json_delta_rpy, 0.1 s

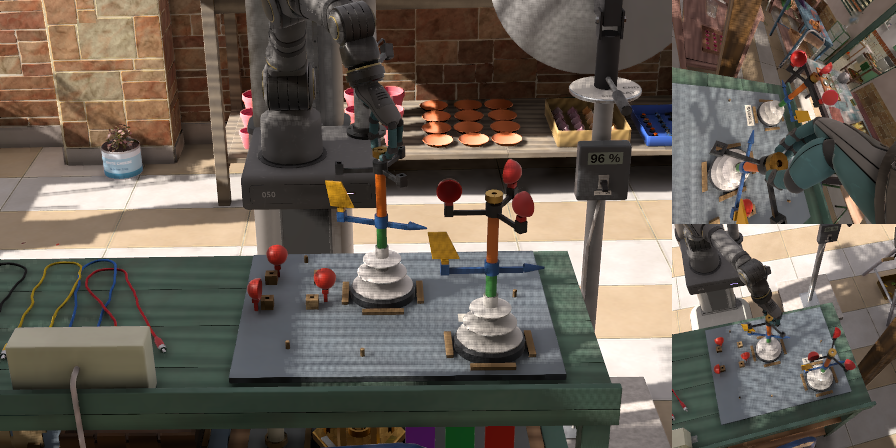R 529 194 1156, -18 -14 -97, 78 58 -23, 22, tips 12 22 104, 18 56 106, 3 56 105. Base. Camera 2282 200 1891, -89 -4 -45, -3 100 -3

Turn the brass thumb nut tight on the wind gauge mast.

{"arm": {"position": {"x": 0.4, "y": 0.0, "z": 0.4}, "rotation": {"roll": 0.0, "pitch": 0.2, "yaw": -9.2}, "grip": 0.09}}
